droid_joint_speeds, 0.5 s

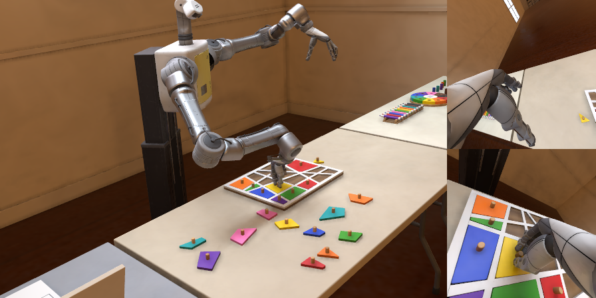R joints 30 49 -47 108 89 -76 -70, 475 -198 37, 0 0 -100, -46 89 0, 13, tips 16 35 134, 25 64 135, 7 64 135, -11 44 67. L joints 68 70 -41 124 69 -92 64, 625 265 476, 0 0 -100, -100 0 0, 104, tips 9 10 133, 25 -112 135, 7 -113 135, -11 -113 131. Torso joints 763. Base. Camera 740 -1994 892, -25 90 -35, 97 24 -7

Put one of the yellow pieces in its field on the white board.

[0.00, 0.00, 0.00, 0.00, 0.00, 0.00, 0.00, 0.75, -0.001, -0.004, 0.000, 0.000, 0.006, 0.000, 0.000, 0.006, 0.000, 0.000, -0.001, 0.008, 0.00, 0.00, 0.00, 0.00, 0.00, 0.00, 0.00, 0.00, 0.000, 0.000, 0.000, 0.000, 0.000, 0.000, 0.000, 0.000, 0.000, 0.000, 0.000, 0.000, 0.000, 0.000, 0.000, 0.000]
